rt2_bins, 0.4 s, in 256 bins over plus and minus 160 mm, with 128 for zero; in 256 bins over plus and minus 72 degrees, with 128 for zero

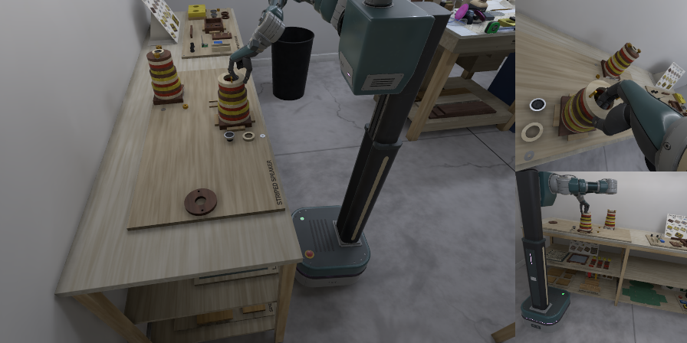R 427 -188 1068, 4 1 -100, 91 -41 4, 20, tips 15 29 124, 23 64 125, 6 64 125, -10 43 56, -22 41 51. Base. Camera 416 816 1584, -3 -70 -71, -100 6 -1

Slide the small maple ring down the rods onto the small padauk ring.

0 128 128 128 128 128 128 158 128 120 128 128 134 128 128 134 128 128 127 131 128 127 131 128 128 128
